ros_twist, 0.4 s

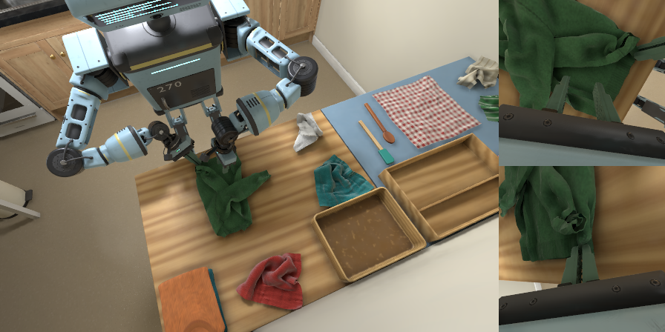R 328 -61 824, 42 42 -80, -1 -88 -47, 4. L 429 31 893, 1 -20 -98, -99 -14 2, 38. Base. Camera 888 6 1704, -45 13 -88, 37 93 -5

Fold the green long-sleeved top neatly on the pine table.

right_twist: {linear: {x: 0.000, y: 0.000, z: 0.000}, angular: {x: 0.00, y: 0.00, z: 0.00}}
right_gripper: {position: 0.006}
left_twist: {linear: {x: 0.064, y: 0.144, z: 0.001}, angular: {x: 0.01, y: -0.03, z: 0.19}}
left_gripper: {position: 0.041}
cmd_vel: {linear: {x: 0.000, y: 0.000}, angular: {z: 0.000}}
